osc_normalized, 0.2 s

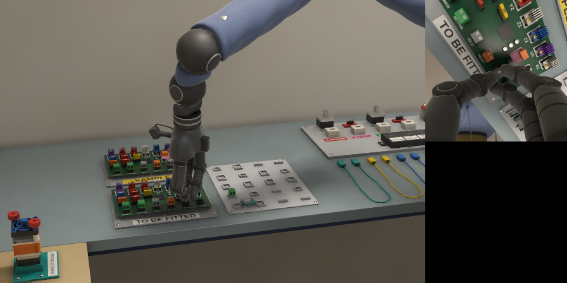R 805 47 48, 11 -11 -99, 18 -98 13, 0, tips 0 -10 175, 15 15 178, -15 -1 173. Base. Camera 6 1234 774, 48 -78 -39, -85 -52 -1

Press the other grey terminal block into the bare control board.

[-0.006, -0.010, -0.016, 0.014, 0.008, -0.007, 1.00, 0.000, 0.000, 0.000, 0.000, 0.000, 0.000, 0.000, 0.000, 0.000, 0.000, 0.000, 0.000]
